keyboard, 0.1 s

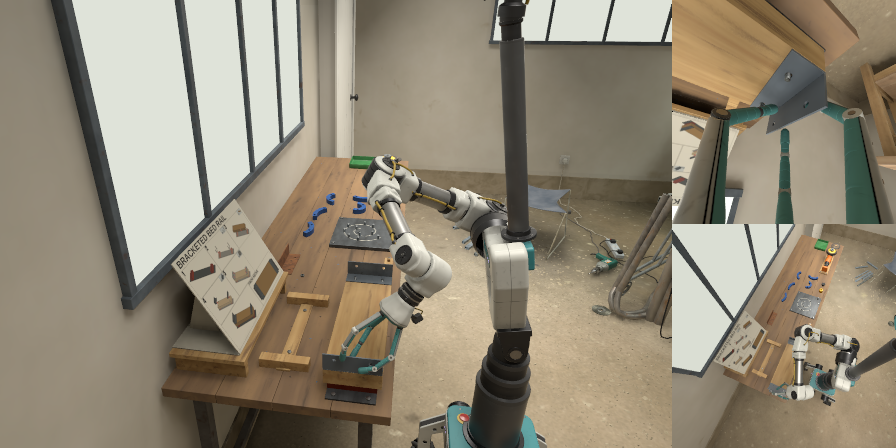R 41 791 878, -62 77 -15, -1 -20 -98, 42, tips 0 -17 199, 25 18 200, -28 18 201. Base. Camera 907, 0 43 90, 100 0 0

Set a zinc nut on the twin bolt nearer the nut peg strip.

> z12 thumb 0 -2 0 index 0 -1 0 middle 1 -1 -1
